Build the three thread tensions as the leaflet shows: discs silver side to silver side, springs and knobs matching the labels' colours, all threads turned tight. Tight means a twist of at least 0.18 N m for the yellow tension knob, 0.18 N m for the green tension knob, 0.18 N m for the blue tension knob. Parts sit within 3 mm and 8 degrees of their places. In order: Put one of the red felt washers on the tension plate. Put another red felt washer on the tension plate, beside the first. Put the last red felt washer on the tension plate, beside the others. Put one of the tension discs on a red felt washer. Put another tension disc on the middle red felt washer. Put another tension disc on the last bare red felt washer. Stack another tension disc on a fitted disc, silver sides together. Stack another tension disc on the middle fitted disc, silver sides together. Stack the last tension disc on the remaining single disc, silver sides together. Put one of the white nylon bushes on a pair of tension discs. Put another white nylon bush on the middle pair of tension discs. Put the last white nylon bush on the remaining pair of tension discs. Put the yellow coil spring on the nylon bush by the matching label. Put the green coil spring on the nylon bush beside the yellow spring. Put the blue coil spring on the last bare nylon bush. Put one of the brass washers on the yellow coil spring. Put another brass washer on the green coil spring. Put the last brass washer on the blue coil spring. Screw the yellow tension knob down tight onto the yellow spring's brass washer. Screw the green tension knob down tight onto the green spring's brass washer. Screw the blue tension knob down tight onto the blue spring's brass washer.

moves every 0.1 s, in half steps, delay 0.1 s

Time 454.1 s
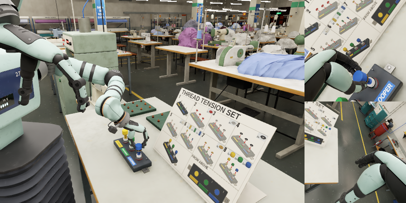C522 R461529322500600500599500484081t513490603i518589604m503590605e378510288 L485614419503600501402503479022t513479605i520444606m505444606e452565489

L498498504500594500500t502474490i498513495m500513494
L498498504500606500500t503469486i498516494m500515493e482472580
L498496504498608501500t502471488i498514495
L498496504498606501500i498515495m499515494
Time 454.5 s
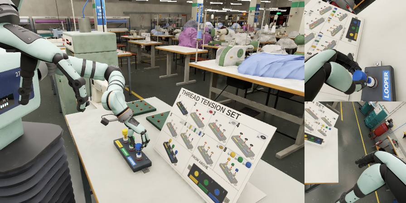C522 R460529323500600500599500484081t513490603i518589604m503590605e378511288 L485615419502600500414502551017t514476604i520446605m506445605e449560504

L498496504498604501500t501475490i498513496m499513495
L499496503498600501500t501478492i499512497m499511496
L501496504498596501500t500482494i499510497m499510496
L502496503498596501500t500486495i499508497m499508497
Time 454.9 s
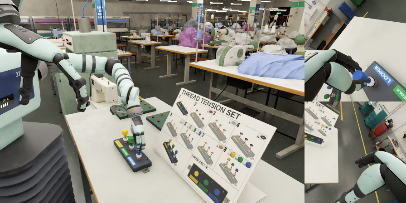C522 R460529323500600500599500484081t513490603i518589604m503590605e378510288 L485614420501600499474501596017t514475604i521446605m505445605e449553507

L501496502498602501500t499490497i498506498m500507498
L499496503498608501500t498492498i499505499m500505499
L498496501498610501500t498490497i499507498m500507497
L498496501499608503500t499486496i499509498m500509497
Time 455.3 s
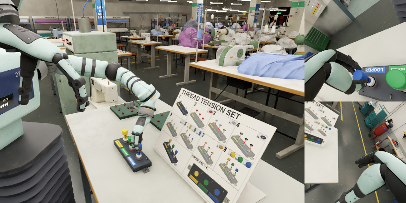C522 R461529323500600500599500484081t513490603i518589604m503590605e378510288 L485614420499600498551502586019t514476604i520445605m505444605e453559494

L498496501501608502500
L498494501500580500500
L498494501502536499500
Lt500487497i498507498m499508497
